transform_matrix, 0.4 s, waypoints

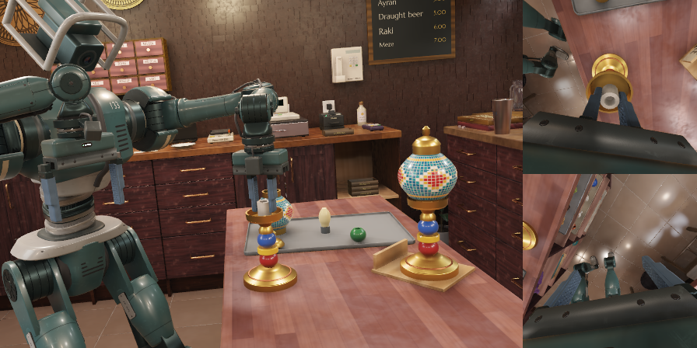R 402 -200 250, 0 0 -100, 0 -100 0, 110. L 506 145 173, -1 1 -100, 96 30 0, 29. Base. Camera 1161 -618 430, -64 75 -18, 77 64 -8
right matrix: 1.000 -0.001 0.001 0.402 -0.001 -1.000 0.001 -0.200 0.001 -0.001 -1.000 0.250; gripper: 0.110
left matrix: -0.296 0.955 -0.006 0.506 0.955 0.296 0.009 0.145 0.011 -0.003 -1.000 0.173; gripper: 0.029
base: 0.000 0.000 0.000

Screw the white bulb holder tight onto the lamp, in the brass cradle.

right matrix: 1.000 -0.001 0.000 0.402 -0.001 -1.000 0.001 -0.200 0.000 -0.001 -1.000 0.249
left matrix: 0.473 0.881 -0.006 0.506 0.881 -0.473 0.009 0.145 0.005 -0.010 -1.000 0.173; gripper: 0.018
